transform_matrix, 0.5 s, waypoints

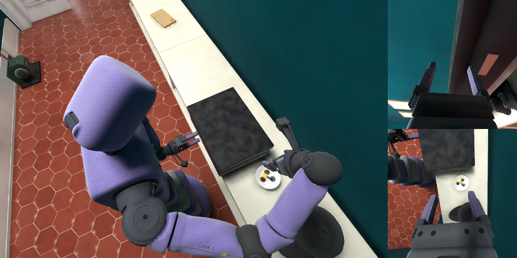R 419 -151 756, 4 43 -90, 100 0 5, 61. L 261 124 516, 100 -1 2, 2 0 -100, 64. Camera 190 -235 1296, 9 46 -88, 91 -40 -12
right matrix: -0.025 0.999 0.043 0.419 0.904 0.004 0.428 -0.151 0.427 0.049 -0.903 0.756; gripper: 0.061
left matrix: -0.011 0.025 1.000 0.261 -1.000 0.001 -0.011 0.124 -0.001 -1.000 0.024 0.516; gripper: 0.064

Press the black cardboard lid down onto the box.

right matrix: -0.025 0.999 0.043 0.419 0.904 0.004 0.427 -0.151 0.426 0.049 -0.903 0.756
left matrix: 0.014 -0.109 0.994 0.284 -0.973 -0.230 -0.011 0.134 0.230 -0.967 -0.109 0.565; gripper: 0.024
